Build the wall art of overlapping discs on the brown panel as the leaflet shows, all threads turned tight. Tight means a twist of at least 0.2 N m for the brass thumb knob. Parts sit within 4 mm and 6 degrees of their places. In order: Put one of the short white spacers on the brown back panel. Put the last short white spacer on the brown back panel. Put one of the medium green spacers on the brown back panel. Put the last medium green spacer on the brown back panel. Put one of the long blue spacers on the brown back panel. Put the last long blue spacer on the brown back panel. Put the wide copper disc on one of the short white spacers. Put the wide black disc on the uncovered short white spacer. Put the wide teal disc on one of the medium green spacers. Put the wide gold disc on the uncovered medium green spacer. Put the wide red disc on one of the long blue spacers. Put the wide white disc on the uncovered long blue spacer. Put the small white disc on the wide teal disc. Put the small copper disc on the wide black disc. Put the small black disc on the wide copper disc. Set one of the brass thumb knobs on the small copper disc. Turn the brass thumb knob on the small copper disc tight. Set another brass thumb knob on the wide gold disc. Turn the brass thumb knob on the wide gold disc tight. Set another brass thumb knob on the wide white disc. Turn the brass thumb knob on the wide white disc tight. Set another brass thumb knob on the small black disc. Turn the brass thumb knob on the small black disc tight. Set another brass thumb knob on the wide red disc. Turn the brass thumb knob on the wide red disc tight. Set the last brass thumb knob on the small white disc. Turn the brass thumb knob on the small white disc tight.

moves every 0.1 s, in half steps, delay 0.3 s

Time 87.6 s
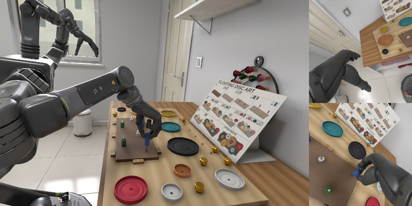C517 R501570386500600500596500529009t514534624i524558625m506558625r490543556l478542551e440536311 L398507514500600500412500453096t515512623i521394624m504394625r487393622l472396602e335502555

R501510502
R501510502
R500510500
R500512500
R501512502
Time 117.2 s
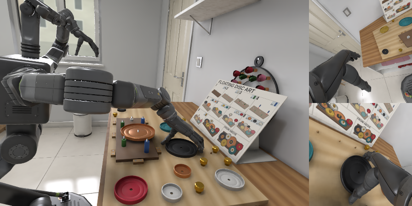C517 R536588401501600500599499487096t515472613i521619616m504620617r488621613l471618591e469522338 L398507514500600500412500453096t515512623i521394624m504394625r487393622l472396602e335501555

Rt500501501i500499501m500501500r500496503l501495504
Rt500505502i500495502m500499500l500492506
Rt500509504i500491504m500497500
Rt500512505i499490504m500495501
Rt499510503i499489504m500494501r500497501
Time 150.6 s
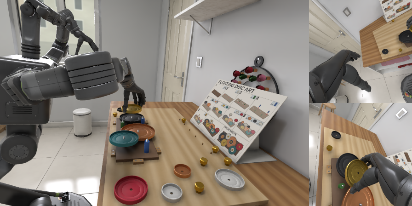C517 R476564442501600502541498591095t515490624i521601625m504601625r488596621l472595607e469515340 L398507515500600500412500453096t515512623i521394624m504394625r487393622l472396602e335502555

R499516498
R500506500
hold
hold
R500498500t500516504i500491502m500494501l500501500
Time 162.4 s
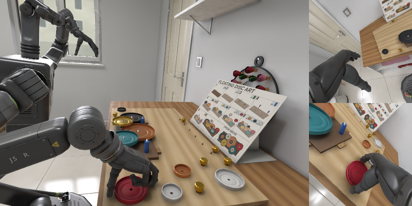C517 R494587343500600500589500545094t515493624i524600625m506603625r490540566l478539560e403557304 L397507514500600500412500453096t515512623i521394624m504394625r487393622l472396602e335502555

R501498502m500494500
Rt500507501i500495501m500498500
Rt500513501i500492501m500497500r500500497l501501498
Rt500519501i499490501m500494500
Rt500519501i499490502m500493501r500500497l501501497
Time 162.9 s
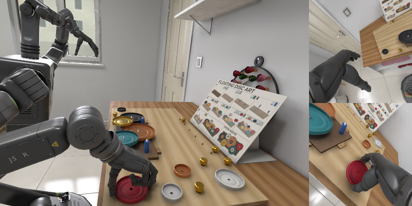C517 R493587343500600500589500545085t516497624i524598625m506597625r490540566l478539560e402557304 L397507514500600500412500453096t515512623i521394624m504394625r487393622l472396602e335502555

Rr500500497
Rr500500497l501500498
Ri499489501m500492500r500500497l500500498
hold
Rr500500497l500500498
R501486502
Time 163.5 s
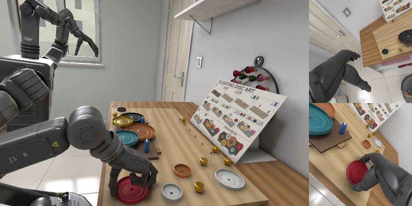C517 R493587343500600500589500545083t515499624i524597625m506598626r490540562l479540556e402557304 L397507514500600500412500453096t515512623i521394624m504394625r487393622l472396602e335502555

R501464504t501518501i499490501r500501497l500501498e511500500
R502438510e521494499
R504416518e535484498
R507410536r500501499l500501498e548476497
R511416558
R515440580
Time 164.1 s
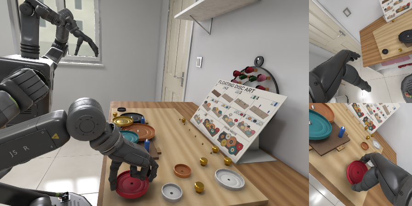C517 R493580343500600500589500545083t515499624i524597625m506597625r490541558l478541553e404556304 L397507514501600500412501453096t515512623i521394624m504394625r487393622l472396602e335502555

R518466594r499501499
R519486602
R519496604
R519500604
R518506600
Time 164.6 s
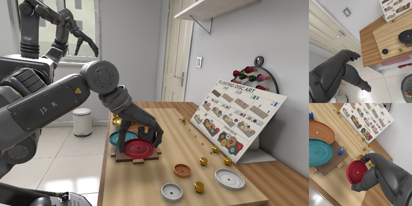C517 R496563358500600500589500545083t515499624i524597625m506597625r490542556l478542551e419547304 L397507514500600500412500453096t515512623i521394624m504394625r487393622l472396602e335501555

R513514581
R507524548
R504524522
R500516506
R501506502
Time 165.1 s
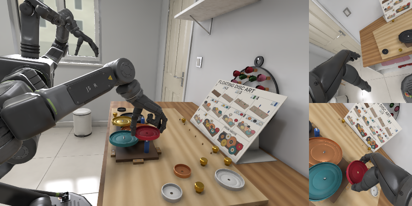C517 R501564383500600500589500545083t515499624i524597625m506597625r490542556l478542551e437536309 L398507514500600500412500453096t515512623i521394624m504394625r487393622l472396602e335501555

R500502500
hold
hold
R498502501
R498506501
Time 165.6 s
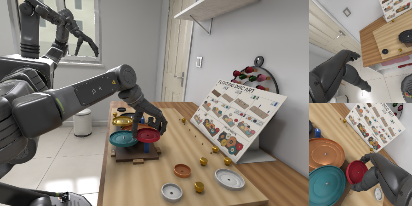C517 R501568386500600500589500545083t515499624i524597625m506597625r490542556l478542551e438535309 L398507514500600500412500453096t515512623i521394624m504394625r487393622l472396602e335501555

hold
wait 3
Rt502518500r500501500
hold
hold
R500500500
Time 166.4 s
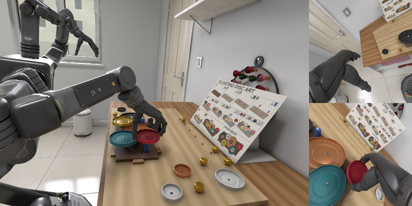C517 R501569386500600500589500545083t515499624i524597625m506597625r490542556l478542551e438535309 L398507514500600500412500453096t515512623i521394624m504394625r487393622l472396602e335501555

hold
R501504502
R501508502
R501510502
R500510500
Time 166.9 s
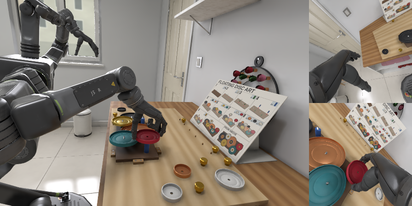C517 R501569386500600500589500545083t516499624i524597625m506597625r490543556l478542551e437536309 L398507514500600500412500453096t515512623i521394624m504394625r487393622l472396602e335501555

R498510501
R499510503
R501508502t500518501m501493500
hold
hold
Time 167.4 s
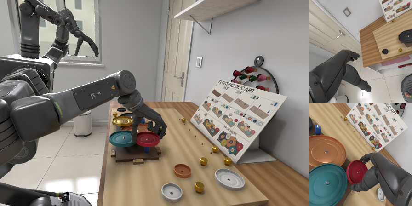C517 R501572386500600500589500545083t516499624i524597625m506597625r490543556l478542551e437536309 L398507514500600500412500453096t515512623i521394624m504394625r487393622l472396602e335501555

R500500500
hold
Rt500513501i499493501m500495500
Rt500504500i500498500m500499500
Rt500499500i500501500m500501500
Rt500499500i500501500m500501500
Rt500498500i500502500m500502500
Rt500498500i500502500m500503500
Rt500493500i500504500m500506500r500499502l500499501
Rt500493500i499502501m500506500r500498503l500499504
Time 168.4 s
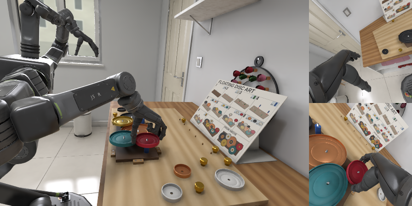C517 R501573386500600500589500545087t516497624i524599625m506599625r490543556l478542551e437536309 L398507514500600500412500453096t515512623i521394624m504394625r487393622l472396602e335501555

Rm500503500r500497505l500499503
Ri499501500r500499506l501499505
R501496502m500499500
R501494502r500500504l500500503
R503486501l500500502
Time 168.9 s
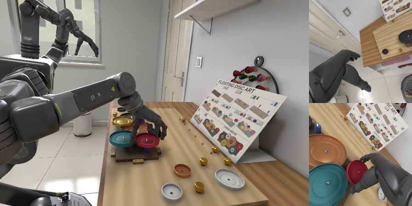C517 R501573386500600500589500545096t516490624i524603625m506605625r490541559l478540554e437536309 L398507514500600500412500453096t515512623i521394624m504394625r487393622l472396602e335501555

R506470498r500500502
R519458493500504500500r500500501l501500501
R551464481500514500500r500500501l501500501
R582478469500524500500
R597492464500530500500l500499501
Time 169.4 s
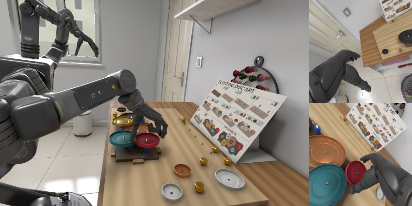C517 R501570385500600500589500545096t516489623i523604625m506604625r490540565l478540558e437535309 L398507514500600500412500453096t515512623i521394624m504394625r487393622l472396602e335501555

R599496463500534500500
R595498463499536498500
R593498463499538498500
R589498465499538498500e543474535 Le500502500
R590498467497538499500
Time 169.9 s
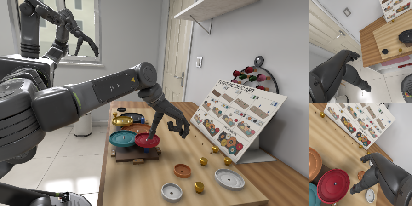C517 R521565378500600501597500526096t516489623i523604625m506604625r490540566l478539559e445531314 L398507514500600500412500453096t515512623i521394624m504394625r487393622l472396602e335501555

R593496463497538499500
R595500463499538498500
R597506462499536498500
R593516463499532498500
R582538469499524498500
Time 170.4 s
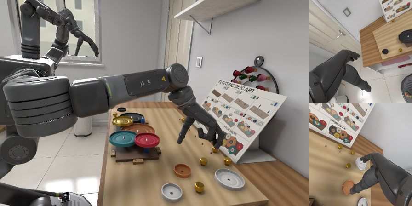C517 R544565368499600500600501493096t516489623i523604625m506604625r490540566l478539559e457525323 L398507514500600500412500453096t515512623i521394624m504394625r487393622l472396602e335502555

R564556476499516498500
R535558485
R512546493
R501528497
R498510501
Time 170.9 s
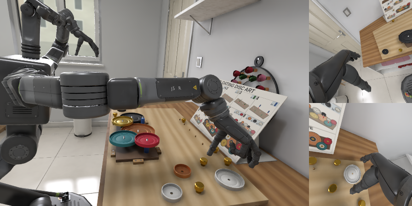C517 R566573360499600500595501469096t516489623i523604625m506604625r490540566l478539559e469524338 L398507514500600500412500453096t515512623i521394624m504394625r487393622l472396602e335502555

hold
hold
R498498501
hold
hold
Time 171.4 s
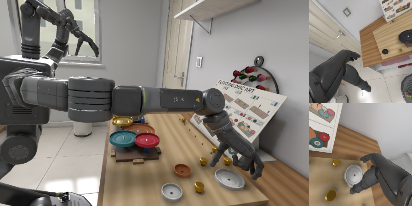C517 R568579359500600500595500468096t516489623i523604625m506604625r490540566l478539559e470526339 L398507514500600500412500453096t515512623i521394624m504394625r487393622l472396602e335502555

R496496500
hold
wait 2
R496512500t499502501i500498501m500498500
R491528499
R491534499e496502495
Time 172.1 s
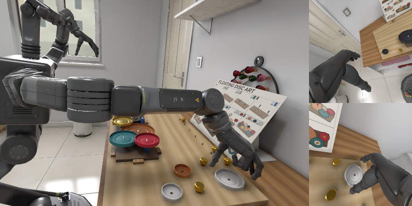C517 R568579359500600500595500468096t516489623i523604625m506604625r490540566l478539559e470526339 L398507514500600500412500453096t515512623i521394624m504394625r487393622l472396602e335502555

R496526500e500502500
R499514503
R498510501
R498500501
hold
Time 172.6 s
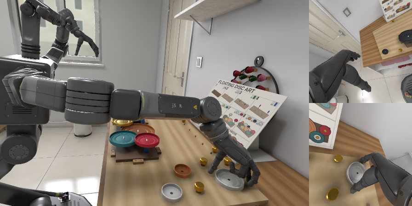C517 R567586359500600500595500468096t515491624i523602626m506603625r490540566l478539559e470527338 L398507514500600500412500453096t515512623i521394624m504394625r487393622l472396602e335501555

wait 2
Rt500505500i500497500m500495500
hold
Ri500496499m500495500
Ri501497499m500495500
Ri501496500m500495500
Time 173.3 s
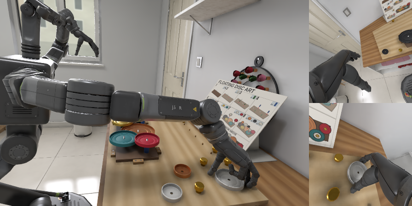C517 R567587359500600500595500468092t515493624i523600626m506600625r490540566l478539559e470528338 L398507514500600500412500453096t515512623i521394624m504394625r487393622l472396602e335502555

Rt500499499i500494500m500495500
Rt500494499i500494500m500495500
Ri500495500m500495500
Ri500494500m500495500
Ri500494500m500495500
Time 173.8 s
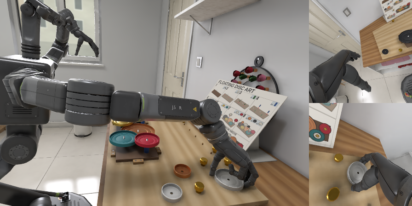C517 R567587359500600500595500468082t515496624i524592625m506593625r490540566l478539559e470528338 L398507514500600500412500453096t515512623i521394624m504394625r487393622l472396602e335502555

Ri500494500m500495500
Ri500500501m500495500
Ri500501500m500495500
Rt500506502i500497500m500499500
Rt500512503i499494500m500497500r500500498l501501498
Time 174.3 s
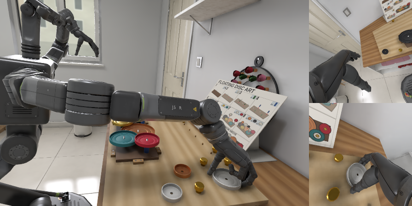C517 R567587359500600500595500468081t515490624i524586625m506587625r490540566l478539559e470528338 L398507514500600500412500453096t515512623i521394624m504394625r487393622l472396602e335502555

Rt500517503i499492500m500494499r500500497
Rt500517503i499492500m500493499l501501497
Rr500500497
Rm500492499r500500497l500500498
Rl500500498
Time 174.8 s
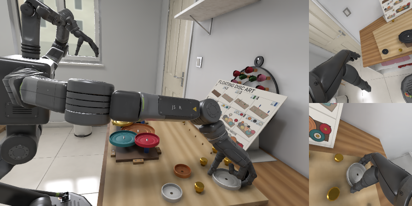C517 R566587359500600500595500468079t515493624i524586626m506586625r490540564l479540558e470528338 L398507514500600500412500453096t515512623i521394624m504394625r487393622l472396602e335502555

Rr500500497l500500498
hold
Rr500501497l500501498
R498494501
R498470501
R497442503r500501498l500501498
R488414513
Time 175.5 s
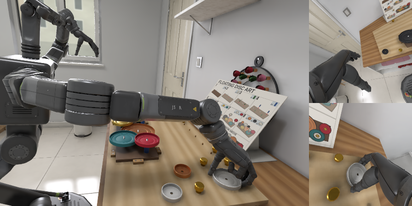C517 R566587359500600500595500468078t515493624i524586626m506586625r490540559l479540554e470528338 L398507514500600500412500453096t515512623i521394624m504394625r487393622l472396602e335502555

R477402525
R459408545500502500500r500501499
R445432563e486472490
R432460576498502501500e488478490
R426482583e491486493
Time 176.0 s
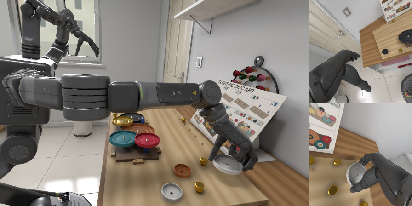C517 R565572361500600500595500468078t515493624i524586626m506586625r490542557l478542551e468524337 L398507514500600500412500453096t515512623i521394624m504394625r487393622l472396602e335502555

R423498586501502502500e497494499
R422498589501504502500
R424498588
R424498588501502502500
R422500589501502502500e514482527
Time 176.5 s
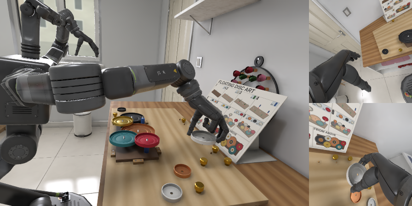C517 R548563380501600500594499467078t515493624i524586626m506586625r490542556l478542551e466519334 L398507514500600500412500453096t515512623i521394624m504394625r487393622l472396602e335502555

R422500589
R424500588501502502500
R424500588501504502500
R423498586e525478561
R423498586e522472566
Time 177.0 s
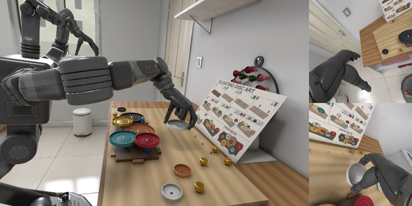C517 R529562402501600500593499464078t515493624i524586626m506586625r490542556l478542551e469516340 L398507514500600500412500453096t515512623i521394624m504394625r487393622l472396602e335501555

R425500585e522476571
R425498585500502500500e521476580
R426504583
R430508577
R450520555
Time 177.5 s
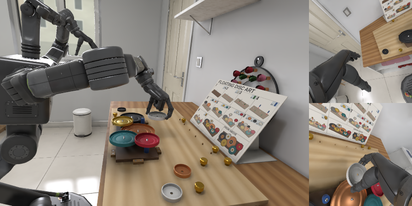C517 R510562424501600500593499463078t515493624i524586626m506586625r490542556l478542551e475511355 L398507515500600500412500453096t515512623i521394624m504394625r487393622l472396602e335501555

R473526529
R488522509
R496510501
R499504498
hold
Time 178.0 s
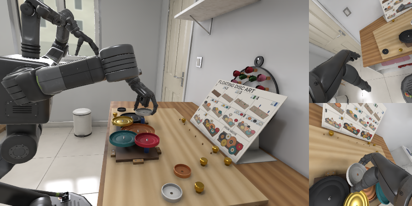C517 R495566441501600500592499462078t515493624i524586626m506586625r490542556l478542551e479509372 L398507515500600500412500453096t515512623i521394624m504394625r487393622l472396602e335501555

hold
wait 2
Rt500514503r499501500
R500498496
hold
hold
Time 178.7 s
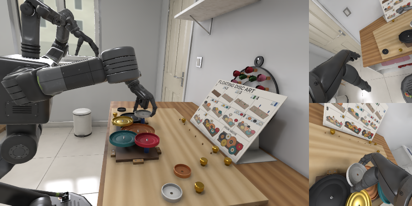C517 R495568441500600500592500462078t515493624i524586626m506586625r490542556l478542551e479510373 L398507515500600500412500453096t515512623i521394624m504394625r487393622l472396602e335501555

hold
R499500496
R499504496
hold
hold
R499498498
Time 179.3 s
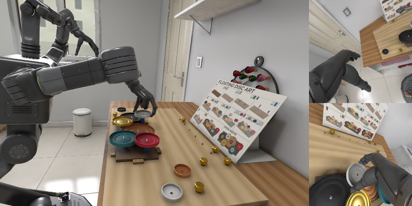C517 R495568441500600500592500462079t515492624i524585626m506586625r489543556l478542551e479510372 L398507515500600500412500453096t515512623i521394624m504394625r487393622l472396602e335501555

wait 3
R499500498
R500502500
R500508500
R499510498
R499510498
R499510498
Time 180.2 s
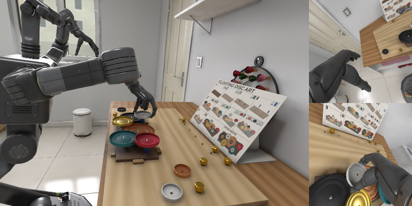C517 R495569440500600500592500462079t515492624i524585626m506586625r489543556l478542551e479511372 L398507515500600500412500453096t515512623i521394624m504394625r487393622l472396602e335501555

R499510498
R499508498
hold
hold
Rt500511503i500494500m500495500
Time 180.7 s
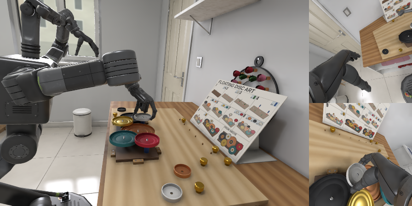C517 R495572441500600500592500462079t515492624i524585626m506586625r489543556l478542551e480512373 L398507515500600500412500453096t515512623i521394624m504394625r487393622l472396602e335501555

Rt500503501i500498500m500498500
Rt500499500i500501500m500501500
Ri500502500m500501500
Rt500499500i500502500m500502500
Rt500499500i500503500m500503500
Rt500498499i500507500m500507500r500499501l500499501
Ri500510500m500512500r500500503l500500503
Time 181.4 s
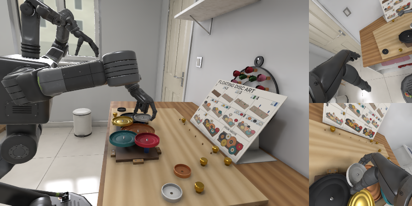C517 R495573441500600500592500462082t514490624i524587626m506587626r489543556l478542551e480513373 L398507515500600500412500453096t515512623i521394624m504394625r487393622l472396602e335501555

Rt501499500i500511500m500511500r500498506l500499504
Rr500499503l501498506
Rr501497504
R499494498t500502501r500499505l500500502e496490500
R499486496t500502501l500500502
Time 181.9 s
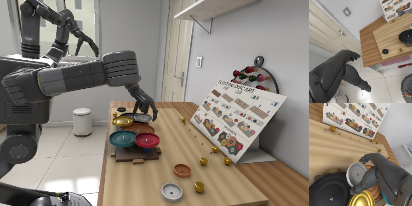C517 R495573441500600500592500462095t515488623i524598626m506599626r490542559l478541554e480513373 L398507515500600500412500453096t515512623i521394624m504394625r487393622l472396602e335501555

R501470491t500504501r500500502
R504456477r500500501
R513462444500504500500
R522476411500510500500l501500501
R528492391501514502500e475512405
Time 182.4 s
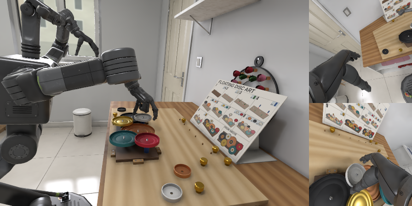C517 R495570440500600500592500462096t515491624i524601626m506601626r490540566l478540559e479511372 L398507515500600500412500453096t515512623i521394624m504394625r487393622l472396602e335501555

R529496389500518500500e470514402
R527498390500520500500e467518410
R528496391500520500500
R528498391498522501500
R527500390498522501500
